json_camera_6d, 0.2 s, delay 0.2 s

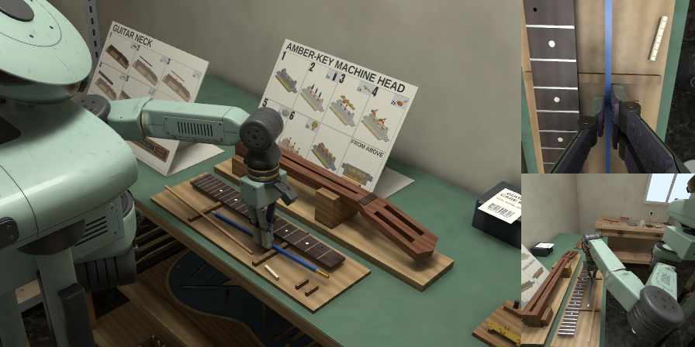R 10 130 1360, 3 87 49, -71 36 -60, 6. Base. Camera 1718, 0 -85 -52
{"arm": {"position": [0.010, 0.130, 1.360], "rotation": [0.703, 0.328, -0.631, -0.711, 0.365, -0.601], "gripper": 0.006}, "base": [0.000, 0.000, 0.000]}

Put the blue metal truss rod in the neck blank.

{"arm": {"position": [0.015, 0.072, 1.334], "rotation": [0.800, 0.270, -0.536, -0.599, 0.417, -0.684], "gripper": 0.000}, "base": [0.000, 0.000, 0.000]}
